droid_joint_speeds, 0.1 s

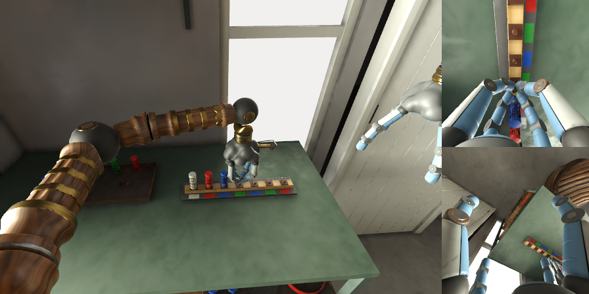R joints 70 104 -75 100 107 -101 -56, 628 -441 312, 0 0 -100, 0 100 0, 195, tips 0 -110 179, 109 0 179, 0 109 179, -109 0 179. L joints 21 86 -88 89 86 -91 123, 710 -8 72, 0 0 -100, -57 -82 0, 13, tips 0 15 179, 16 0 178, 0 -18 179, -17 -1 179. Torso joints 255. Base. Camera 124 6 663, 79 8 -61, 10 -99 0

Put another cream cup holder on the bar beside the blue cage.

[0.00, 0.00, 0.00, 0.00, 0.00, 0.00, 0.00, 0.00, 0.000, 0.000, 0.000, 0.000, 0.000, 0.000, 0.000, 0.000, 0.000, 0.000, 0.000, 0.000, -0.02, -0.01, -0.01, -0.02, -0.01, 0.01, 0.00, 1.00, 0.000, 0.000, 0.000, 0.000, 0.000, 0.000, 0.000, 0.000, 0.000, 0.000, 0.000, 0.000, 0.000, 0.000, 0.000, 0.00]
